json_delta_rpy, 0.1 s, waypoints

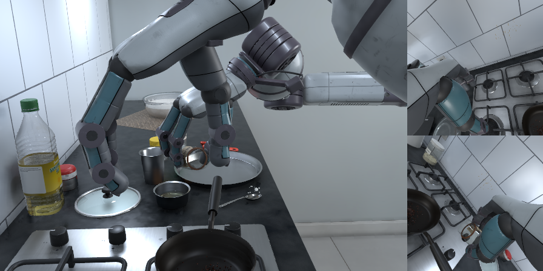R 827 123 1100, 27 -10 -96, 89 41 21, 38, tips 22 27 153, 34 84 155, 9 85 154. L 841 439 1220, 0 0 -100, -92 -38 0, 89, tips 21 -3 153, 30 -113 155, 6 -113 154. Camera 811 789 1358, -1 -95 -31, -100 2 -2

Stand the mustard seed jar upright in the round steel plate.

{"right": {"position": {"x": -6.2, "y": -35.8, "z": 0.4}, "rotation": {"roll": 6.2, "pitch": 0.4, "yaw": -4.1}, "grip": 0.20, "thumb": {"thumb_x": 1.1, "thumb_y": 13.0, "thumb_z": -2.6}, "index": {"index_x": -0.9, "index_y": -7.0, "index_z": -1.4}, "middle": {"middle_x": -0.2, "middle_y": -5.9, "middle_z": -1.7}}, "left": {"position": {"x": 0.2, "y": 0.3, "z": -0.1}, "rotation": {"roll": -0.1, "pitch": 0.0, "yaw": -0.3}, "thumb": {"thumb_x": 0.2, "thumb_y": 0.4, "thumb_z": 0.0}, "index": {"index_x": 0.0, "index_y": 0.0, "index_z": 0.4}, "middle": {"middle_x": 0.0, "middle_y": -0.2, "middle_z": 0.0}}}
